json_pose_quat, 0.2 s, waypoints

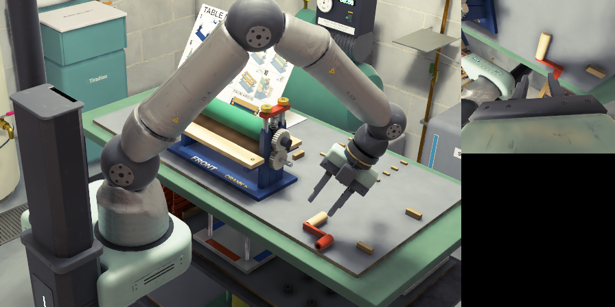R 350 -249 98, -38 33 -87, 32 -83 -45, 40. Base. Camera -645 -963 904, 62 61 -50, 71 -70 2
{"arm": {"position": [0.350, -0.249, 0.098], "rotation": [0.206, -0.945, -0.204, 0.155], "gripper": 0.040}, "base": [0.000, 0.000, 0.000]}

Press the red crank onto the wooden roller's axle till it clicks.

{"arm": {"position": [0.341, -0.267, 0.077], "rotation": [0.126, -0.964, -0.105, 0.208]}, "base": [0.000, 0.000, 0.001]}
